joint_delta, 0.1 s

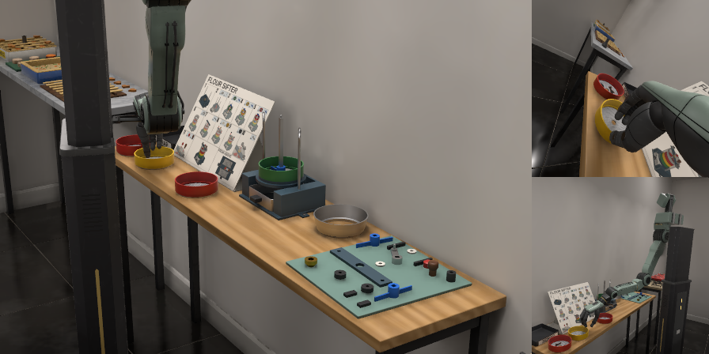R joints -93 22 63 -14 -37 18, 55 694 74, 3 22 -98, 13 97 22, 25, tips 20 34 149, 27 78 150, 5 78 150, -16 79 145. Torso joints 766. Base. Camera -81 -2009 966, 18 92 -35, 98 -19 0

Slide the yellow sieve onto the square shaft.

R500503481494515507501t500500500i500500500m499500500r500499500 B500500500
